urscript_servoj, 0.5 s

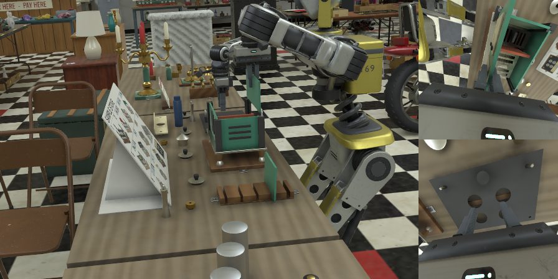R joints 80 83 -88 122 -95 84 -141, 341 -350 80, 0 0 -100, 0 -100 0, 52. L joints 116 16 -89 117 -64 86 10, 278 -3 239, -1 0 -100, 100 0 -1, 8. Torso joints 356. Base. Camera 575 1597 596, -9 -94 -32, -99 11 -6
servoj([1.3924, 1.4474, -1.5288, 2.1296, -1.6661, 1.4676, -2.4554]) # right
rq_move(133) # right
servoj([2.0265, 0.2738, -1.5505, 2.0354, -1.1089, 1.5045, 0.1830]) # left
rq_move(237) # left
set_torso([0.356])
set_base([0.000, 0.000, 0.0000])

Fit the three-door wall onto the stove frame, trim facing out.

servoj([1.3920, 1.4480, -1.5292, 2.1305, -1.6669, 1.4667, -2.4550]) # right
servoj([2.0152, 0.2718, -1.5636, 2.0532, -1.1353, 1.4899, 0.1886]) # left
rq_move(255) # left
set_base([0.000, 0.000, 0.0001])
